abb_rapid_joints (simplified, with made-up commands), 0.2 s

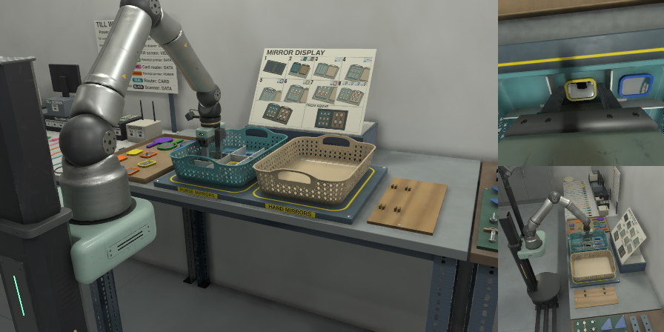R joints -12 40 -11 103 12 39 -95, 560 36 16, 0 0 -100, 100 0 0, 65. Torso joints 517. Base. Camera -582 -751 479, 82 47 -33, 48 -87 -4
MoveAbsJ [-12.2,39.8,-11.0,102.7,11.7,38.6,-95.3], v10, fine, tool0;
g_MoveTo 65.2;
Set_torso [516.6];
Set_base [0.0,0.0,0.0];

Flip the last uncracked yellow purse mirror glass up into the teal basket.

MoveAbsJ [-12.8,36.2,-11.5,102.2,10.3,42.6,-94.5], v200, fine, tool0;
g_MoveTo 72.2;
